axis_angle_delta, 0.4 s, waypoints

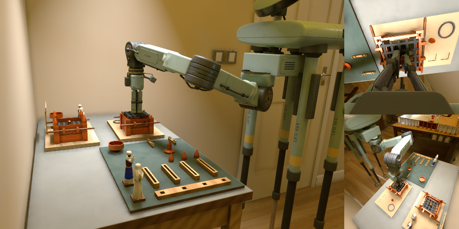R 662 -236 115, 0 0 -100, -17 -99 0, 9. Base. Camera 1008 834 383, -42 -87 -25, -90 43 3

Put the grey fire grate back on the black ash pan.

position: 0.0 0.0 -0.4; gripper: 0.0
